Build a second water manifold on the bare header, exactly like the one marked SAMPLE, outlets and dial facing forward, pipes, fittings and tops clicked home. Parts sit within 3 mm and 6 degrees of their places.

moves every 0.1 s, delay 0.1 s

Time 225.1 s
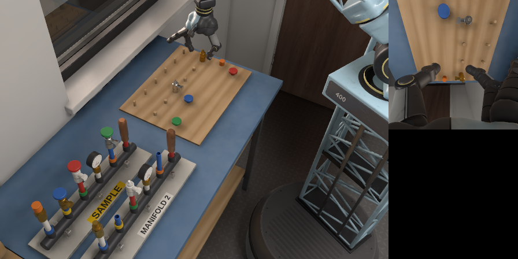C549 R516748576496600502414495551059t500457676i530625657m500540678r470623659e556590512

R510511545501499500500
R509514538501499500500
R507516530500499501500
R505518522500499501500
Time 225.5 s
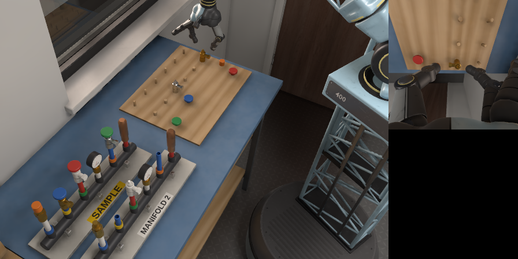C549 R520754595496600502413496549059t500457676i530625657m500540678r470623659e556599525

R504517514
R501515506
R500508501
hold
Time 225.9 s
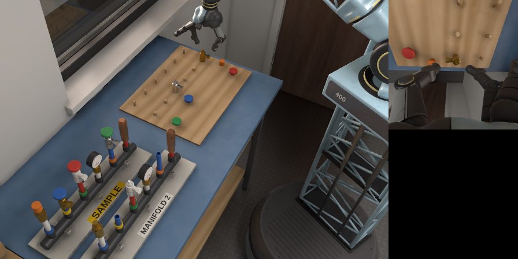C549 R521761600496600502413496548059t500457676i530625657m500540678r470623659e556604530

hold
R500500500
hold
hold
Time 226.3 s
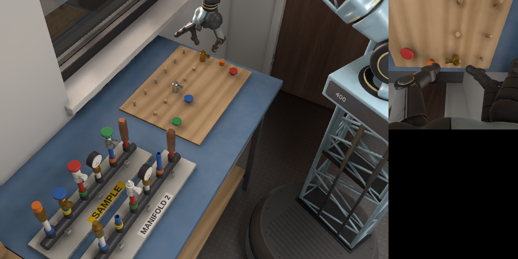C549 R521761600496600502413495548059t500457676i530625657m500540678r470623659e556604530

R500507500
R500516501
R501522501
R501522501e494516505
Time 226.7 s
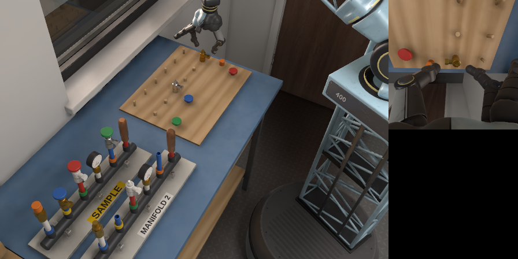C549 R521766601496600502413495548059t500457676i530625657m500540678r470623659e555608532

R501519500
R499514500
R500507501
R501502500
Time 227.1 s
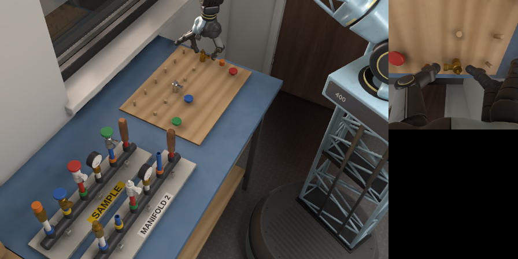C549 R521773601496600502413495548059t500457676i530625657m500540678r470623659e553613534

hold
hold
R499501500t500502500m500498500r500502498
R499502500t500505500m500495500
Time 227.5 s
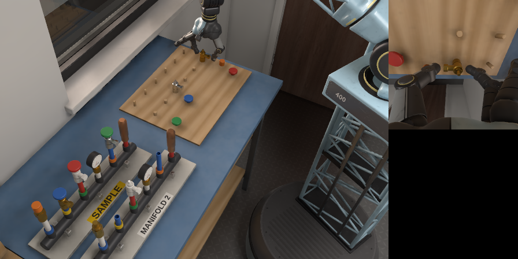C549 R521773601496600502413495548059t500457676i530625657m500540678r470623659e553613534

R500502499
Rt500505500m500495500
Rt500505500m500495500
Rt500505500m500495500
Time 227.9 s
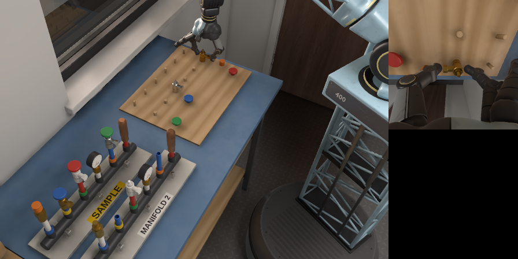C549 R521774601496600502413495548049t500462676i530625657m500535678r470622660e553613534

Rt500505500m500495500
R500499500t500505500m500495500
R500494500t500505499i500499501m500491498
R500488500t500516495i500494505m500474491r500499500
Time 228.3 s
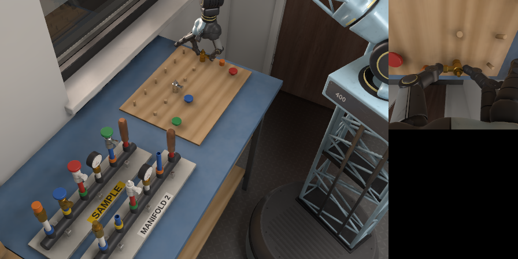C549 R521774601496600502413495548043t500466676i530625657m500532679r470622660e553613534

R500484500t500527490i500493506m500459481r500496504
R500484500t500530488i500493506m500456478r500493506
R500486500t500531488i500492506m500455478r500493505
R500489500i500492506m500455479r500493505
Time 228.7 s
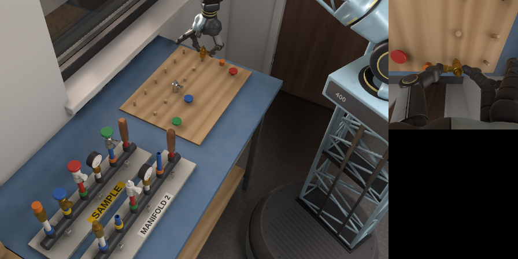C549 R521768601495600502413495548038t500468675i530618663m500530677r470616665e554608532

R501493500t500530489i500492506r500493505
Ri500492505r500493505
Ri500492505
Ri500493504r500498501
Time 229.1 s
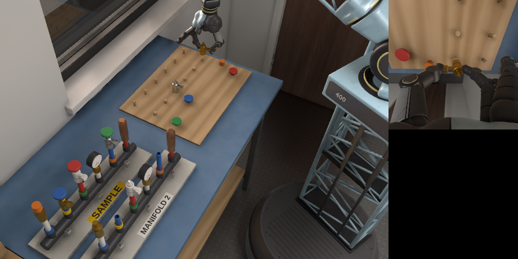C549 R521765601495600502413495548038t500468675i530608670m500530678r470608670e555607531

R500498499i500493504r500501499
R500491498
R499481496i500495502
R497472488
